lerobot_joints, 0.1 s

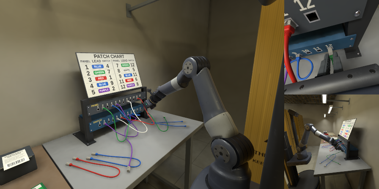R joints 22 37 77 39 28 -54, 674 -173 941, 71 3 -70, 6 -100 1, 10. Torso joints 404. Base. Camera -25 585 1298, 66 -71 -22, -74 -68 -3
{"j1.pos": 21.7, "j2.pos": 37.5, "j3.pos": 77.4, "j4.pos": 39.1, "j5.pos": 27.8, "j6.pos": -54.1, "grip.pos": 9, "t1.pos": 403.9, "forward.pos": 0.0, "left.pos": 0.0, "turn_left.pos": 0.0}

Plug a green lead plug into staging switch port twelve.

{"j1.pos": 21.7, "j2.pos": 38.0, "j3.pos": 76.4, "j4.pos": 37.2, "j5.pos": 28.2, "j6.pos": -52.1, "grip.pos": 0, "t1.pos": 403.8, "forward.pos": 0.1, "left.pos": 0.0, "turn_left.pos": 0.0}
